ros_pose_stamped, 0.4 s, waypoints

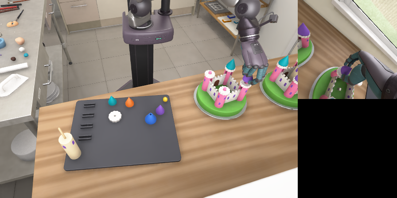R 616 365 160, 0 0 -100, 98 21 0, 29, tips 15 23 124, 23 66 125, 6 68 125, -10 42 57, -22 42 51. Camera 1131 -51 678, -65 5 -76, 9 100 -1
pose: {position: {x: 0.6164, y: 0.3647, z: 0.1598}, orientation: {x: 0.628, y: 0.778, z: 0.000, w: 0.001}}
gripper: {position: 0.0287}
thumb: {thumb_x: 0.0147, thumb_y: 0.0231, thumb_z: 0.1244}
index: {index_x: 0.0234, index_y: 0.0661, index_z: 0.1255}
middle: {middle_x: 0.0059, middle_y: 0.0676, middle_z: 0.1253}
ring: {ring_x: -0.0097, ring_y: 0.0420, ring_z: 0.0567}
little: {little_x: -0.0218, little_y: 0.0417, little_z: 0.0512}

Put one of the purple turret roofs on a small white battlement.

pose: {position: {x: 0.6167, y: 0.3657, z: 0.1519}, orientation: {x: 0.628, y: 0.778, z: -0.003, w: -0.003}}
gripper: {position: 0.0134}
thumb: {thumb_x: 0.0149, thumb_y: 0.0318, thumb_z: 0.1226}
index: {index_x: 0.0231, index_y: 0.0614, index_z: 0.1241}
middle: {middle_x: 0.0058, middle_y: 0.0632, middle_z: 0.1240}
ring: {ring_x: -0.0099, ring_y: 0.0413, ring_z: 0.0574}
little: {little_x: -0.0215, little_y: 0.0417, little_z: 0.0511}
